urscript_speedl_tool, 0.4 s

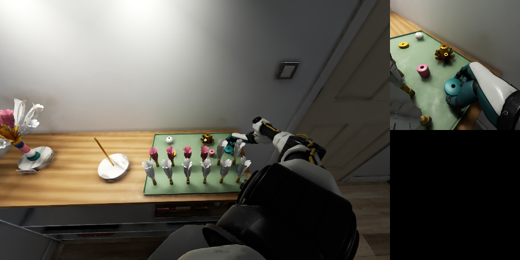R 190 733 560, -47 85 -25, -47 0 88, 31, tips 16 15 124, 15 77 125, 7 44 72, -10 40 64, -21 39 57. Base. Head -46 46. Camera 1551, 0 72 69, 100 0 0

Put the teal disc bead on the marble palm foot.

speedl(in_tool([0.111, 0.036, -0.037, 0.09, 0.03, -0.06]), a=5)
rq_move(213)
set_thumb([0.000, 0.003, 0.000])
set_index([0.000, -0.004, 0.000])
set_middle([0.000, -0.001, -0.010])
set_ring([0.000, 0.000, -0.009])
set_little([0.001, 0.001, -0.006])
set_base([0.000, 0.000, 0.000])
set_head([0.00, 0.00])
